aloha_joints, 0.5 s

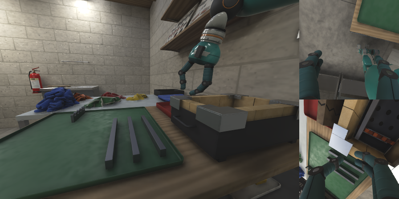R joints 112 104 -88 126 -85 65 30, 453 -327 175, 34 10 -94, -89 -27 -35, 26, tips 0 -22 145, 12 21 147, -12 21 147. L joints 112 114 -59 125 -55 107 -46, 301 364 303, 0 0 -100, 0 -100 0, 126, tips 0 75 145, 12 -74 147, -12 -74 147. Torso joints 437. Base. Head -26 12. Camera 188 -41 208, 88 -43 -20, -43 -90 0
[1.958, 1.986, -1.038, 2.174, -0.968, 1.874, -0.802, 1.00, 0.000, 0.075, 0.145, 0.012, -0.074, 0.147, -0.012, -0.074, 0.147, 1.961, 1.823, -1.540, 2.196, -1.484, 1.138, 0.525, 0.20, 0.000, -0.022, 0.145, 0.012, 0.021, 0.147, -0.012, 0.021, 0.147, 0.437, 0.000, 0.000, 0.000, -0.449, 0.202]

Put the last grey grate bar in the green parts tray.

[1.958, 1.984, -1.037, 2.173, -0.969, 1.876, -0.802, 1.00, 0.000, 0.075, 0.145, 0.012, -0.074, 0.147, -0.012, -0.074, 0.147, 1.890, 2.190, -1.698, 2.281, -1.761, 0.922, 0.753, 0.20, 0.000, -0.022, 0.145, 0.012, 0.021, 0.147, -0.012, 0.021, 0.147, 0.436, 0.000, 0.000, 0.000, -0.447, 0.201]
